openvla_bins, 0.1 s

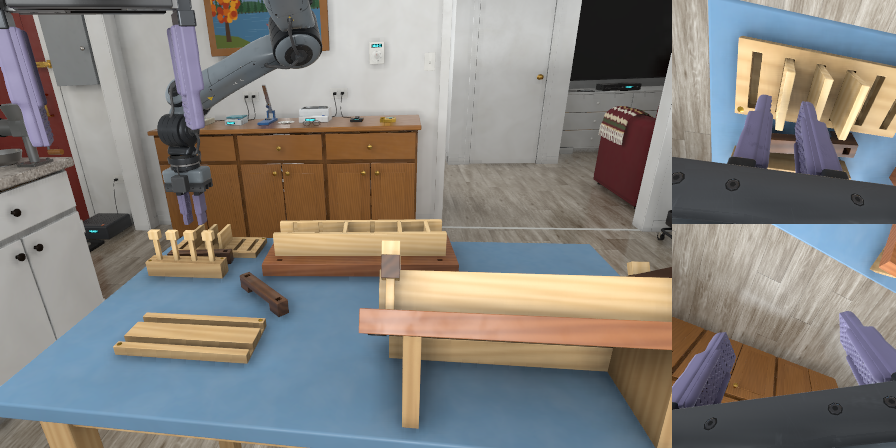R -162 -79 317, 5 93 37, 89 -21 41, 94. L -335 -14 1004, 5 93 37, 99 1 -16, 24. Base. Camera 1263, -5 -93 -37

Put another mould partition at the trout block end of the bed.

128 128 128 128 128 128 255 128 131 129 128 128 128 65 128 128 128
